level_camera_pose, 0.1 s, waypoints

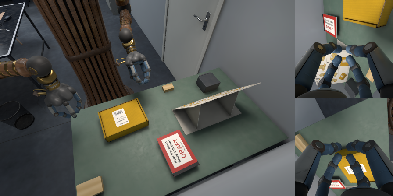R -412 653 379, 8 98 -19, 73 7 68, 24, tips 0 -22 179, 22 0 178, 0 22 179, -22 0 179. L -38 640 584, 34 63 -70, -84 54 8, 22, tips 0 21 179, 21 0 178, 0 -21 179, -21 0 179. Base. Camera 849, -2 81 58, 100 2 0
R397663345508598481573507568024t500500500i500500500m500500500r500500500 L490660396534563430416554508022t500500500i500500500m500500500r500500500 B500500500

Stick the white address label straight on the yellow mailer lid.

done
